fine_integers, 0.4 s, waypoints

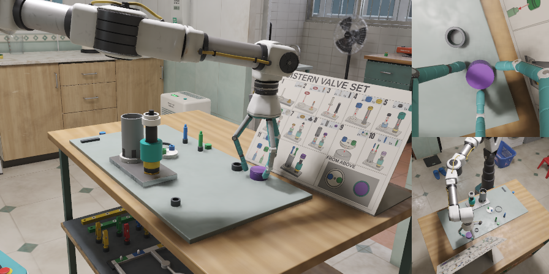R 465 -744 836, -1 0 -100, 38 -92 0, 58, tips 0 -35 199, 30 18 199, -31 18 199. Base. Camera -410 -1216 1240, 76 57 -31, 61 -80 3
46502,-74359,83620,30808,6093,-124,5802,0,-3512,19912,3045,1773,19911,-3094,1816,19910,0,0,0

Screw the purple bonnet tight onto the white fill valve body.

46458,-74432,83199,30799,5961,-19,4483,0,-2846,19914,2405,1451,19914,-2454,1441,19914,3,22,1
